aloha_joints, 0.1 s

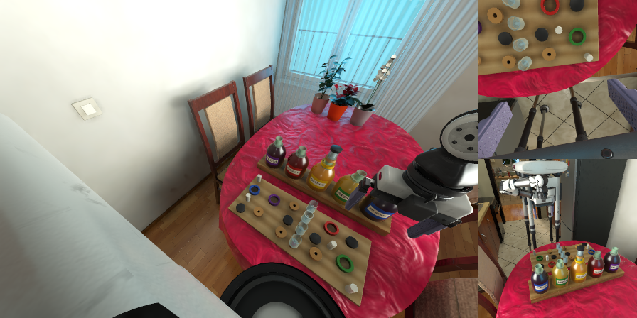R joints 95 108 -64 127 120 -98 39, 539 -139 1125, 0 0 -100, 0 -100 0, 110. Torso joints 672. Base. Head 32 45. Camera 240 43 1466, 60 37 -71, 53 -85 0
[1.651, 1.886, -1.114, 2.220, 2.100, -1.719, 0.683, 1.00, 0.672, 0.000, 0.000, 0.000, 0.555, 0.786]

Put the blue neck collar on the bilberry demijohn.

[1.655, 1.882, -1.113, 2.219, 2.100, -1.720, 0.678, 1.00, 0.672, 0.003, 0.005, 0.008, 0.555, 0.786]
